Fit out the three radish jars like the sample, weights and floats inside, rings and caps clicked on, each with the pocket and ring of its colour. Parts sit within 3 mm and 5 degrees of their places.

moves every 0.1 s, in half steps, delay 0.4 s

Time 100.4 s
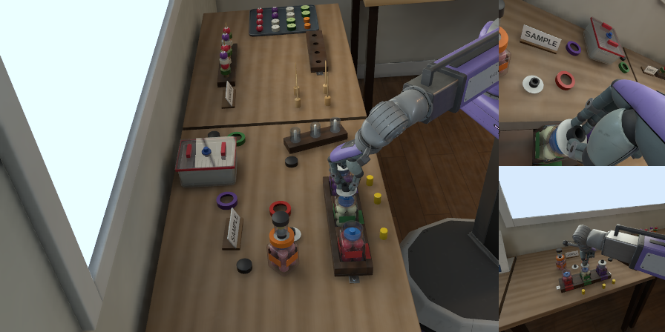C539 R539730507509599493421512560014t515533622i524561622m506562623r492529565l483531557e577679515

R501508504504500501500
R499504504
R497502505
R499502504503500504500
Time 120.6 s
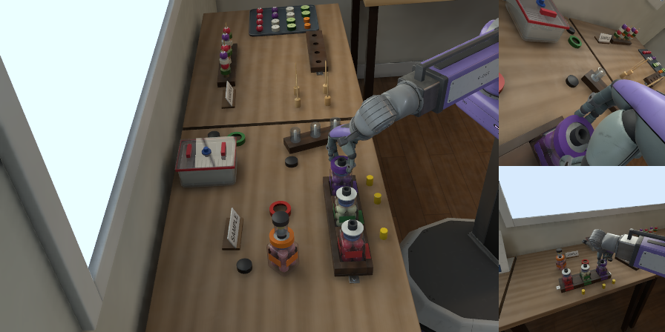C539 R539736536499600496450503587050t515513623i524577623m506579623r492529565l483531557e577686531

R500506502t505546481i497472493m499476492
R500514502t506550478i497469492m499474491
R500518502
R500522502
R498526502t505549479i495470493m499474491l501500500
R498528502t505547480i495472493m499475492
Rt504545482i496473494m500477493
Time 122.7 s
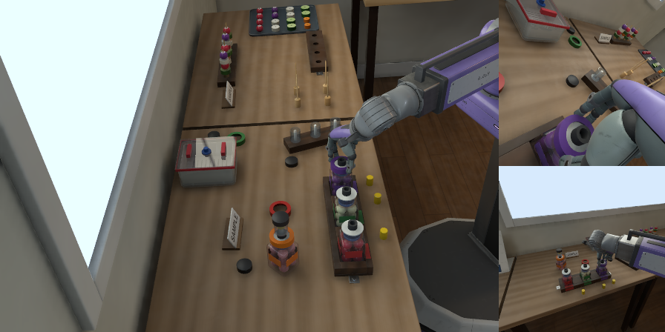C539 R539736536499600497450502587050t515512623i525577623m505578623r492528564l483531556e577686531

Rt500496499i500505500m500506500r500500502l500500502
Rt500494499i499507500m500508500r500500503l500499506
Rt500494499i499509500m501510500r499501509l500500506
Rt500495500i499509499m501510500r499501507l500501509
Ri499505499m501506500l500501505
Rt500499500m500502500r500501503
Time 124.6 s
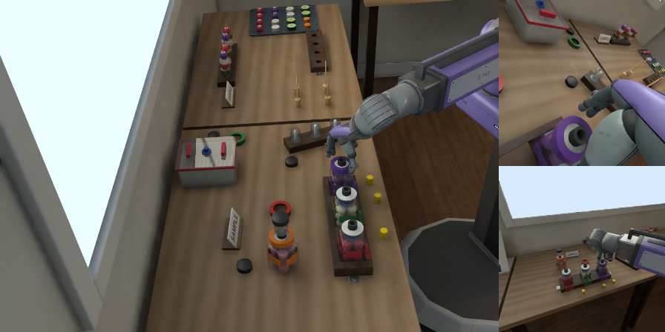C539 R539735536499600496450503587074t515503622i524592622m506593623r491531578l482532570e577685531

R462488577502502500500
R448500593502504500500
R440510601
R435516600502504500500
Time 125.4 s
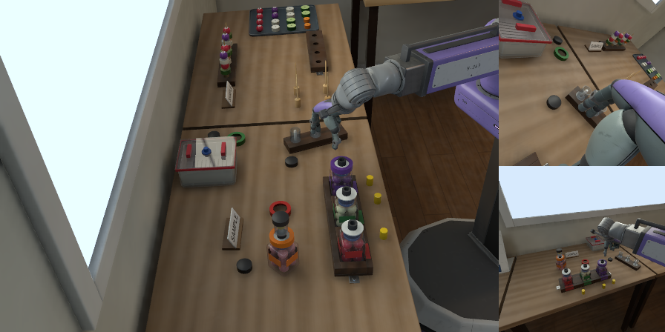C539 R529727555500600497452503587074t515503622i524592622m506593623r491531578l482532570e568679546

R416530581
R413534578502504502500
R410534572
R407538567502504502500
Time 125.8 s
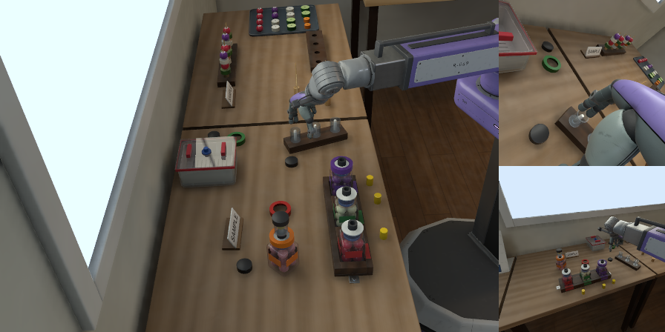C539 R514732574500600498454502589074t515503622i524592622m506593623r491531578l482532570e554683560

R404538563
R403542559502502502500
R404544553502504502500
R412546543
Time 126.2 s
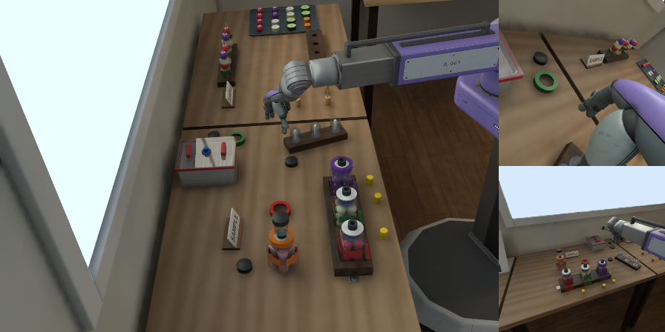C539 R497738590500600498456502590074t515503622i524592622m506593623r491531578l482532570e537688572

R429546534
R455540519
R480534510
R494522503
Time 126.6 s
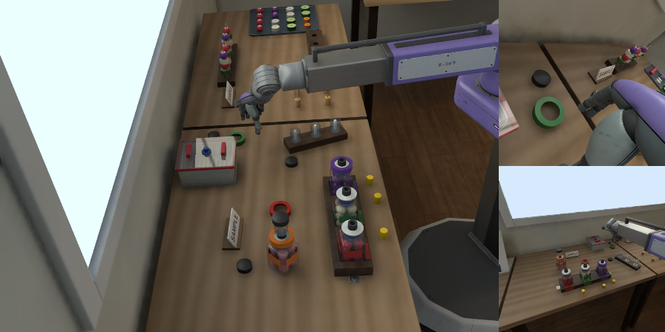C539 R477747602500600499458501591074t515503622i524592622m506593623r491531578l482532570e517696581

R500508500500502500500
R502500500
R502498500500500500500
hold
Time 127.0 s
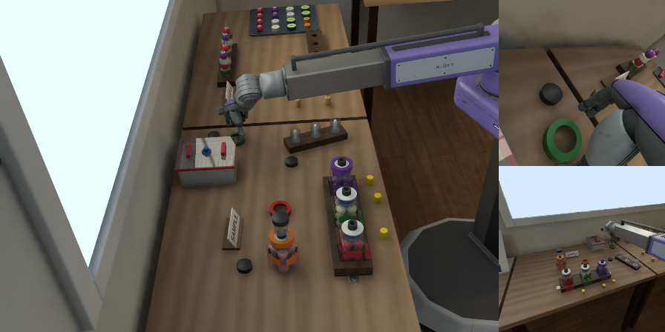C539 R467755607500600500458500591074t515503622i524592622m506593623r491531578l482532570e507703585

R502504500t500502500i500492501m500497500
R502518498t500506500i500489501m500494500
R499528496t500509500i500487501m500491500
R499524496t500511500i500488500m500490500
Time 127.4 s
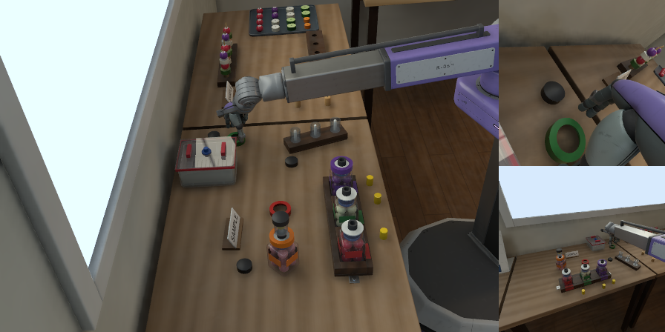C539 R466757607500600500459500591074t515503622i524592622m506593623r491531578l482532570e506704585

R500512498t500509500m500489500
R502504502t500497500i500504500
R502502502t501508499i499498500m500497499r500499497l501500499
Rt502521497i499492499m500494498r500499496l501499496
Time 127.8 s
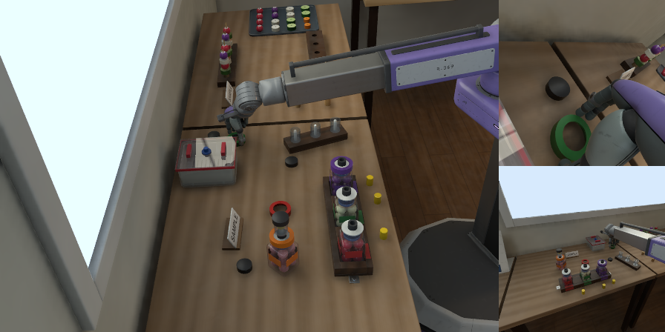C539 R466761606500600500459500591058t515509622i524580623m506585623r491531578l482532570e506707584

Rt502530494i499487499m499490497l502499496
Rt502526494m499488497r500499496l502499496
Rt502530492i498481497m500482496r500499496l502500496
Rt502529492m500482496r500499496l501499496
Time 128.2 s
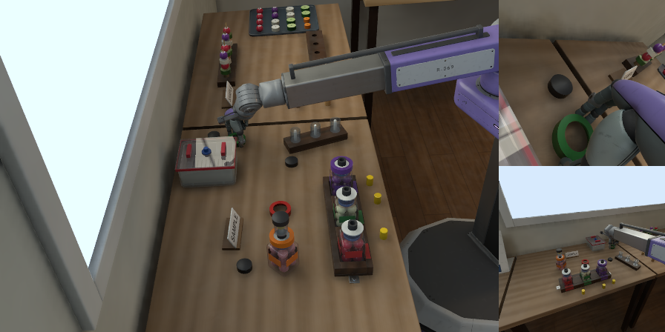C539 R466762606500600500459500591053t515511622i523579623m506579623r492531578l482532570e506709584

Rr500499496l501499496
Rr500499496l500499496
R502490500
R502480500m500484496r500499496
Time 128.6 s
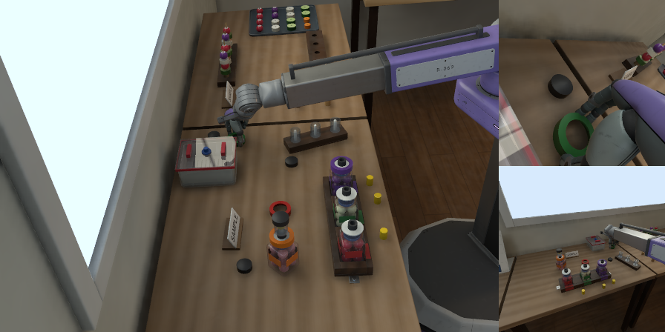C539 R466762606500600500459500591050t516514622i524579623m506579623r492530573l484531564e506709584

R513460491500498500500r500499496l500501499
R531444480
R552436464500496500500
R570438450498496498500t501530492r500500497l500501499
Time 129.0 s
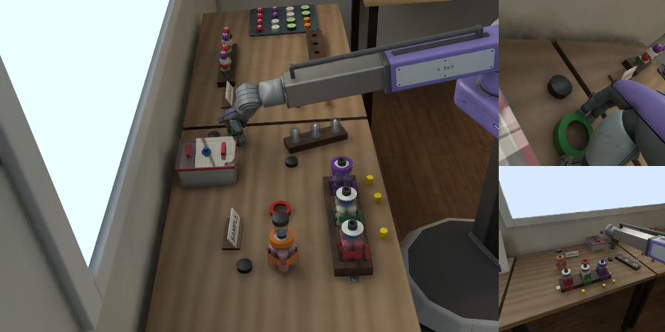C539 R466761606500600500459500591050t515513622i523578623m506578623r492529569l484530559e506708584

R580444440498496498500
R581450434498496498500
R582458429498494498500
R582462425497494496500i499483498r500501498
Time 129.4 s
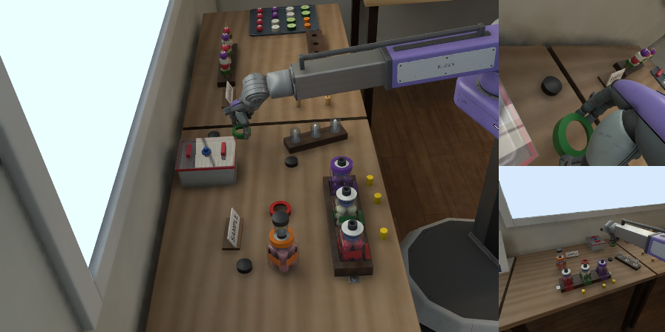C539 R473750601500600500457500590050t515513623i523579623m506578623r492528567l483530558e512700581

R579464424497496496500
R578466420495496497500
R576470416496494499500
R573472415495494497500
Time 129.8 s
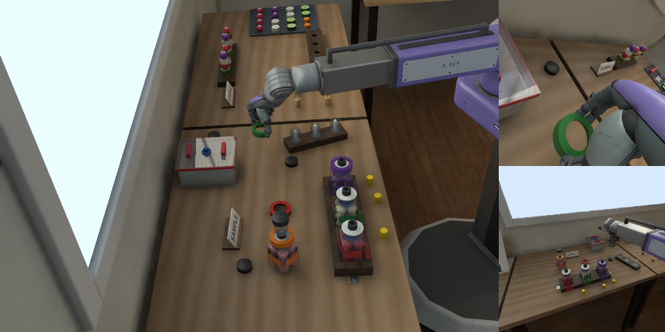C539 R490741587501600498454502589050t515513623i524578623m506578623r492528565l483531557e528691571

R569474414497494496500
R568474410497496496500
R566478406495496497500
R563478405495494497500
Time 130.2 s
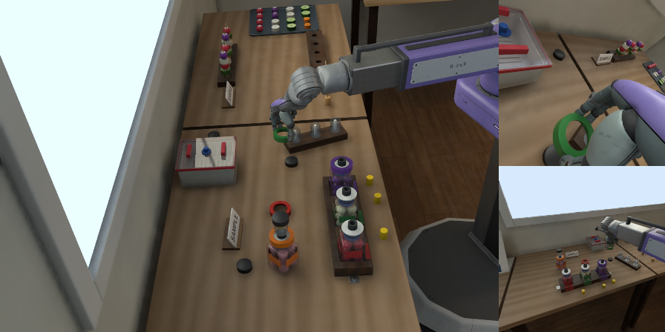C539 R505735570502600496451504587050t514513623i524578623m506578623r492529564l483531557e543685559

R559480403495494497500t503530492
R557484402497494496500
R554486396495494497500
R549488395496494499500
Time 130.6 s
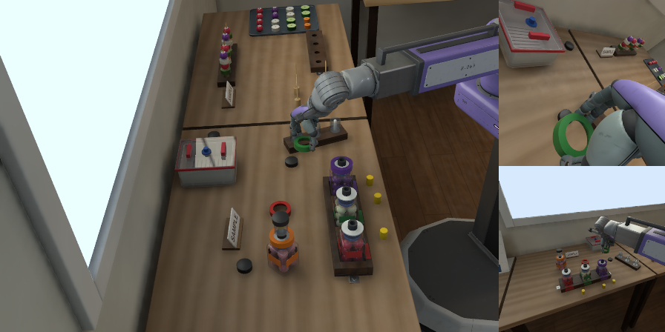C539 R519730552504600494448507585050t514513623i524578623m506578623r492529564l483531557e556681545

R546492398496496499500
R542496400497496496500
R535504414497496496500
R526510432497496496500
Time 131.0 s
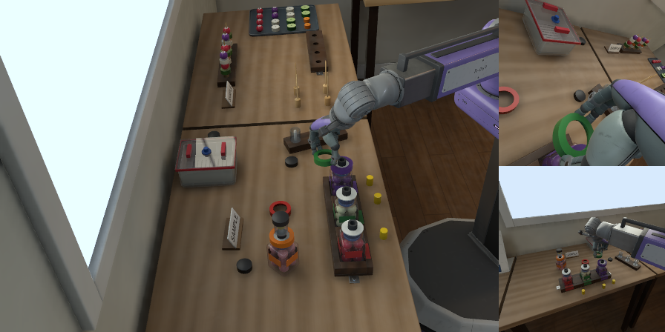C539 R530727531505600493445509583050t515513623i524578623m506578623r492529564l483531557e565677530

R515518461
R505520485
R502516498
R500508502498500500500
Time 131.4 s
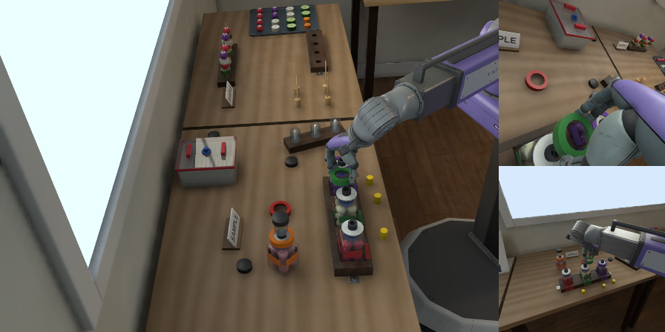C539 R538727512506599492442510581050t515513623i524578623m506578623r492529564l483531557e572676514

hold
Rt504531491i497482497
hold
hold
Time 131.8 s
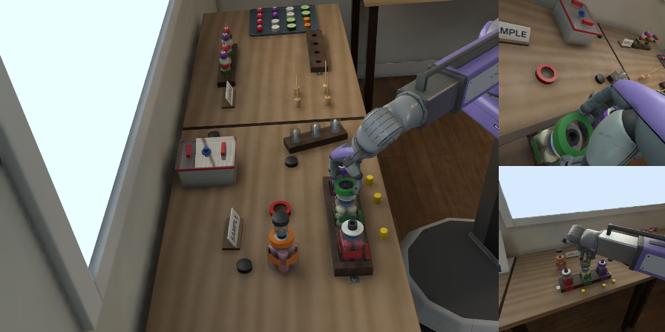C539 R539730508507599491442511581050t515513623i524578623m506578623r492529564l483531557e573679510

R499502504499498496500
R497508507501498494500
R497510507501500494500t501530491
R499508504
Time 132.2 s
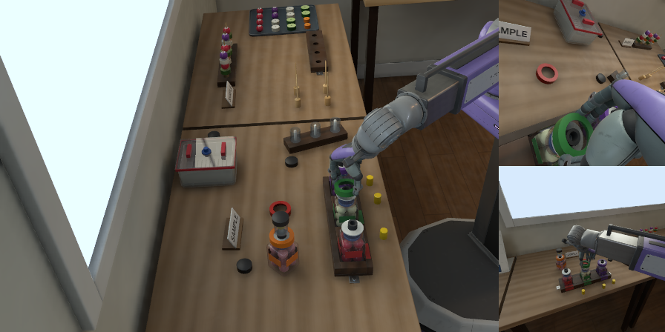C539 R539731508507599491442512581050t516513623i523579623m506578623r492529564l483531557e573680510

R502506502500500498500
R504504499
R504502497502500500500
R504502497505500505500t500530492
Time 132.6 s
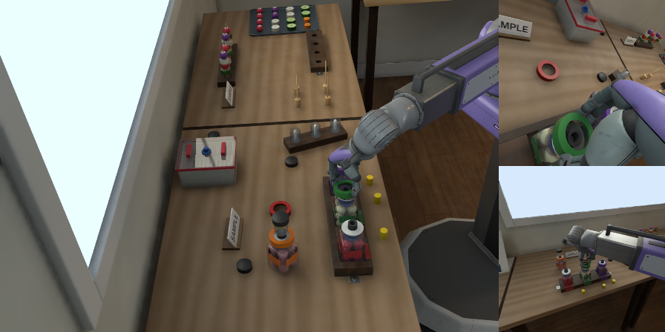C539 R539732509511599491442513580050t517513622i523579623m506578623r492529564l483531557e571681510

R504504499510500508500
R502506502512500510500
R502508500512500508500
R502510500507500505500
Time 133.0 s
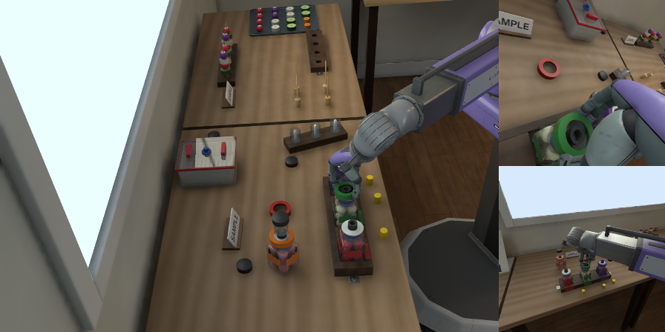C539 R539734508511599492442513580050t517514622i523579623m506578623r492529564l483531557e571682510

R500508502503500504500
hold
R501500504500500500500
hold
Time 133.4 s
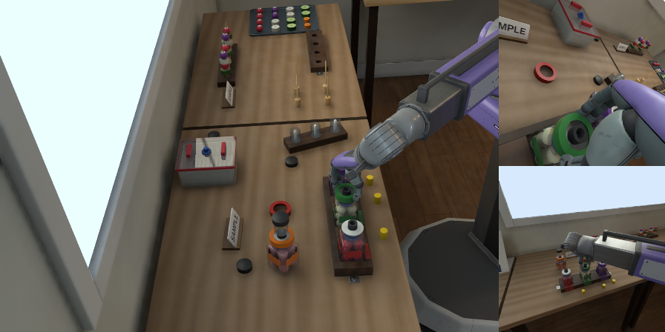C539 R539735508505600500441503581050t515513623i523579623m506578623r492529564l483531557e574685506

Rt500530491i499482498
hold
R500504502t503544482i498474495m500476492l501500501
R500512502t504548479i497471494m500473491
R501518504t505549478m499473490
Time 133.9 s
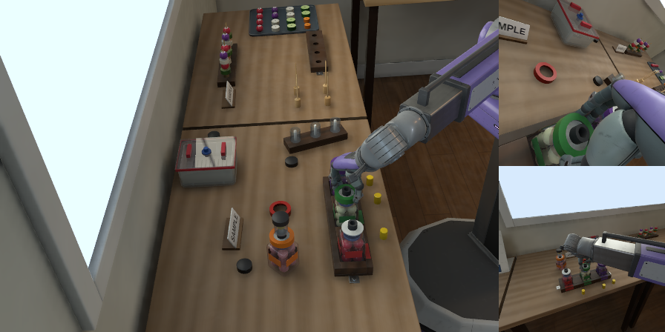C539 R539736508504600501441502581050t515513623i523579623m506578623r492529564l483531557e574686505

R501522504i497470493
R500524502t506549478i497471494
R501526504
R501526504
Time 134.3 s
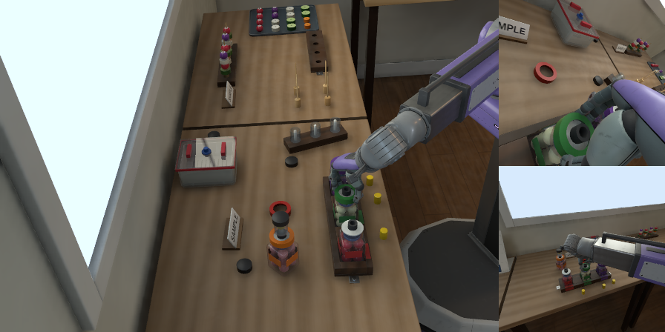C539 R539736508504600501442502581049t514514622i524578623m507578623r492529564l483531557e574686505

Rt506548479i496472494m499474491
R500518502t505547479i496473494
R500506502t505546480m500475491
R501500504
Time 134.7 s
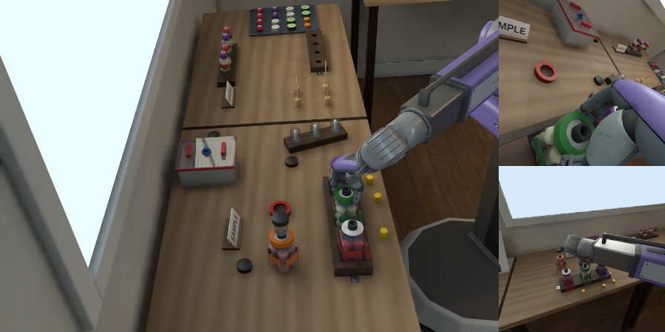C539 R539737508503600501441501581049t515514623i525578623m506578622r492529564l483531557e574687505

R501496504
R501494504t505545481i496474495m500476492
Rt505544482i496475495
Rt504543483i497476495m499477492
Rt504542484i497476496m499477493
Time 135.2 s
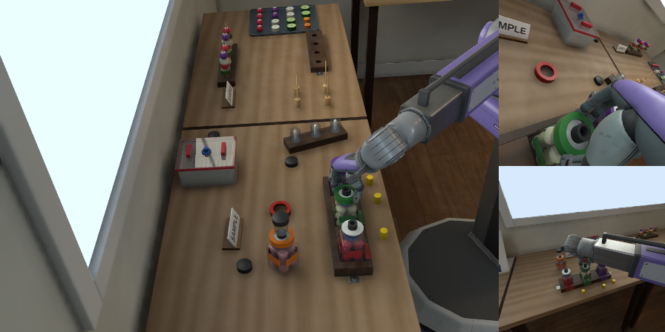C539 R539737508504600501441502581049t515514623i525578623m506578622r492529564l483531557e574687505

R500496502
Rt503530492i498483498m500484496
Rt501509499i500495500m500495499r500500499l501500500
R501494504t500499500i501500500m501500500r500500501l501500500
Ri500501500m500501500r499500500l500500501
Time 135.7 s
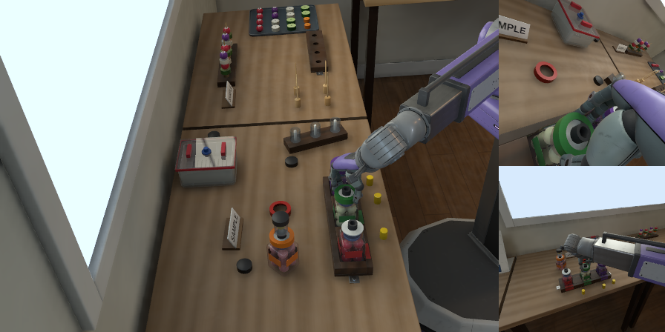C539 R539737508504600501441502581049t515514623i525579623m505578623r492529564l483531557e574686506

Rr500500499l500500501
Rt500501500i499501500m500501500r500500499
Rt500498500i500503500m500503500
Rt500495499i499507500m500507500r500500503l500500502
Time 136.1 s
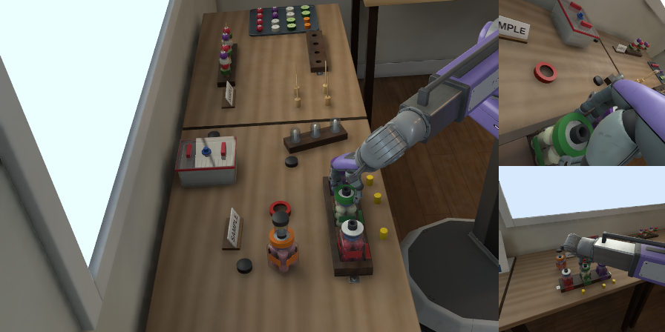C539 R539736508504600501441502581053t515511623i525580623m506579623r493529565l483531556e574686505

Rt500493499i499509500m501510500r499501506l500500508
Rt500493499i499510499m501511500l500500506
Rm501508500r499503506l500501508
Rt500498500m500504500r499502505l499501505
Ri500499500m500501500r500501503l499501504
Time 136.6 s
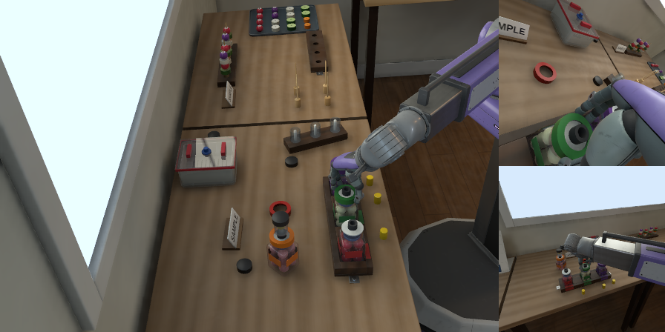C539 R539736508504600501441502581059t515509623i525584623m505583623r493529565l483531557e574686505

Rm500499500r500500502
Rt500501500i500499500r500500502l500501502
Rr500500503l501500504
R500498502m500499500r500500502
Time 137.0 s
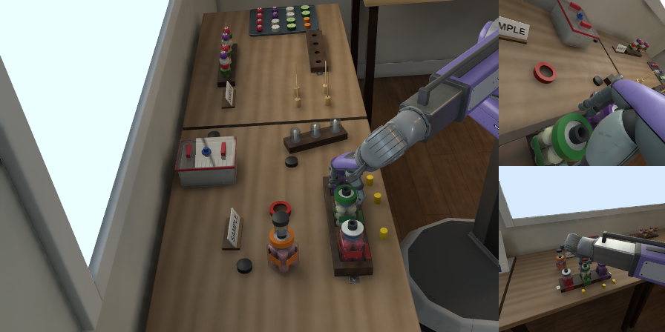C539 R539736508504600501441502581076t515502622i524593622m506594623r491531574l482532566e574686505

R500496502l500500501
R500494502l500500501
R501490504
R501486504
R500474502
R498466500
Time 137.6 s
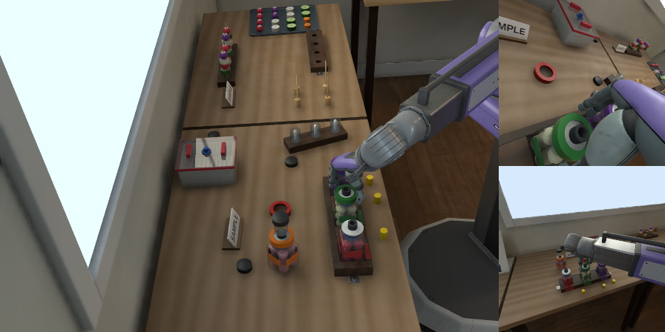C539 R539736508504600501441502581074t515503622i524592622m506592623r491531578l482532570e574686505

R489468498
R475480495
R447500488500500502500
R422520486
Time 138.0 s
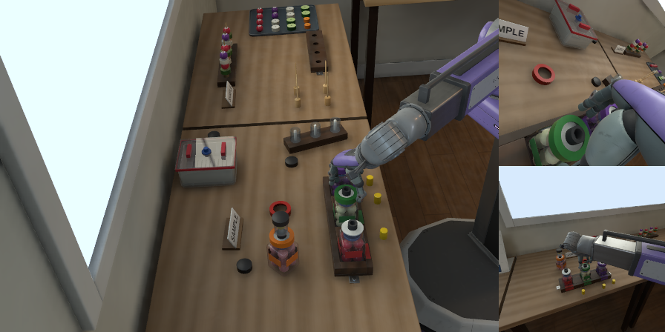C539 R539733508504600501441502581074t515503622i524592622m506592623r491531578l482532570e574684505

R405538494
R400548509498500502500
R402556529499500504500
R409558546499500504500
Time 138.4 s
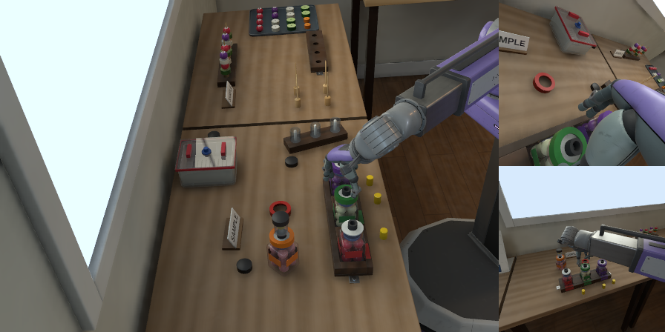C539 R534729506504600501441502581074t515503622i524592622m506592623r491531578l482532570e569680503

R422558562499500504500
R434558570499500504500
R451552566
R469546553
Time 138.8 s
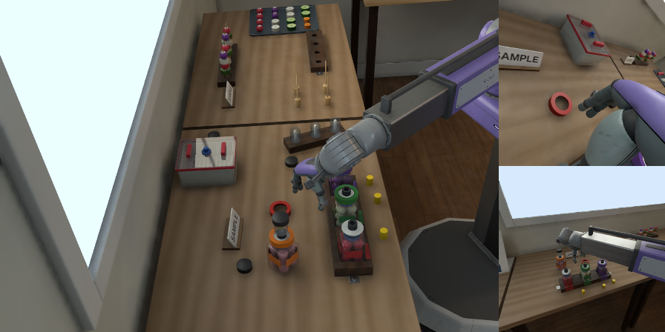C539 R514739507503600501442501581074t515503622i524592622m506592623r491531578l482532570e551688503

R484536534
R495526515
R501512506
R503504504500500502500
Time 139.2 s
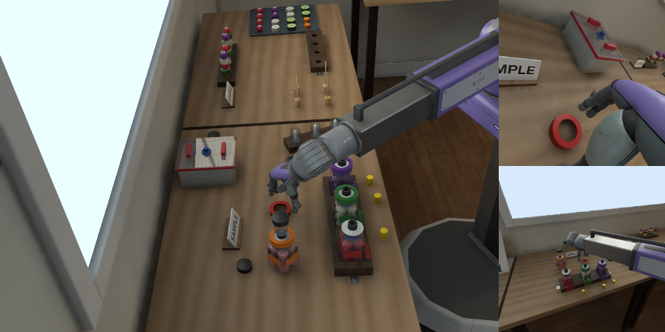C539 R500750519501600500442501581074t515503622i524592622m506592623r491531578l482532570e539699513

hold
hold
R502500502i500498501
R502514500t500504500i500491501m500497500
